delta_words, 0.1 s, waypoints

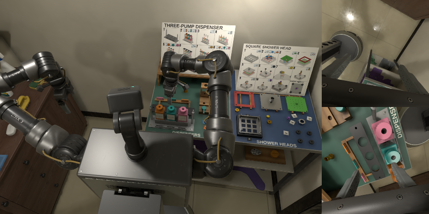R 5 1027 813, -1 100 0, -33 0 -94, 72. L -497 890 698, 0 100 0, -5 0 100, 110. Base. Camera 2057, -4 81 59, 100 6 0

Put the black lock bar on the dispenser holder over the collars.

R right 3 down 24 away 30 ccw 6 open 6 L left 1 tipaway 0 B500500500
